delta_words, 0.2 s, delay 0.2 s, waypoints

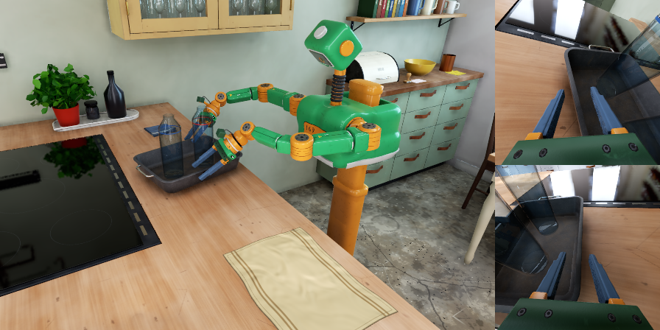R -232 604 1377, -53 58 -62, -65 20 74, 45. L -162 603 1099, -78 61 -16, -47 -38 80, 51. Camera 669, 1 47 89, 100 -1 0

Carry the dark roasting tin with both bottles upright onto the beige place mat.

R right 12 down 18 away 10 tipaway 0 close 4 L left 12 down 18 near 3 tipnear 1 tipleft 1 close 4
